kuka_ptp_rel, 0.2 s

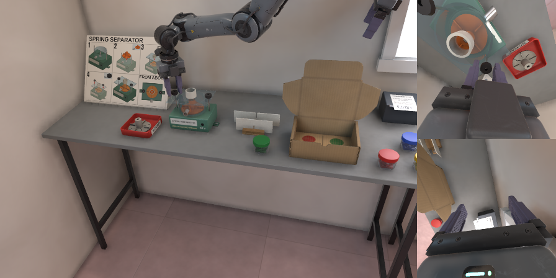R joints -10 12 -38 141 5 -106 150, 304 -57 335, 28 19 -94, 89 -43 17, 94. L joints 30 15 46 53 66 -78 85, 390 622 135, 0 -1 -100, -30 95 -1, 33. Torso joints 620. Base. Camera -763 559 697, 82 -4 -57, -9 -99 -7

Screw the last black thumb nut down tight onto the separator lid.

L: PTP_REL {A1 0.05, A2 0.06, A3 0.04, A4 -0.07, A5 -0.09, A6 0.01, A7 0.00}
L: GRIP(18.3)
